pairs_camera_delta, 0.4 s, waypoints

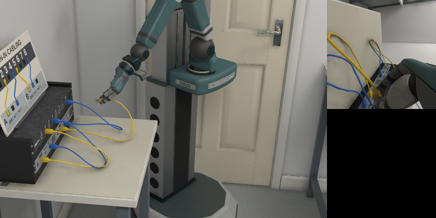R -234 -36 1905, -71 62 33, -4 44 -90, 0, tips 9 36 123, 18 57 126, 7 45 63. Base. Camera 949, 1 -90 -44

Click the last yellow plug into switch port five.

position x=-28 y=+35 z=-83 rotation rx=-0.2 ry=-1.8 rz=-3.0 grip=-1 thumb thumb_x=+12 thumb_y=+31 thumb_z=-14 index index_x=+5 index_y=-31 index_z=-17 middle middle_x=+0 middle_y=+0 middle_z=+0 | base forward=+0 left=+0 turn_left=+0.0
